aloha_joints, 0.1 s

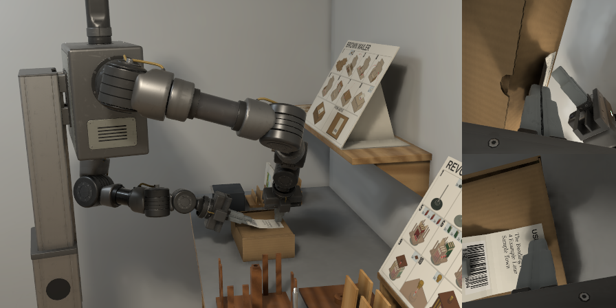R joints 74 17 -110 80 -32 -1 -110, 549 -9 93, 9 52 -85, 99 -16 0, 0. L joints -11 -4 -45 100 39 -20 -103, 452 6 92, 91 -16 -37, 37 -7 93, 0. Torso joints 850. Base. Camera -111 -1597 711, 30 93 -23, 95 -31 -3
[-0.195, -0.074, -0.791, 1.752, 0.678, -0.343, -1.796, 0.00, 1.298, 0.290, -1.927, 1.404, -0.565, -0.009, -1.914, 0.00, 0.850, 0.000, 0.000, 0.000]

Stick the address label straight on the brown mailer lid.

[-0.193, -0.073, -0.790, 1.748, 0.676, -0.343, -1.793, 0.11, 1.285, 0.281, -1.932, 1.381, -0.555, -0.006, -1.926, 0.00, 0.850, 0.000, 0.000, 0.000]
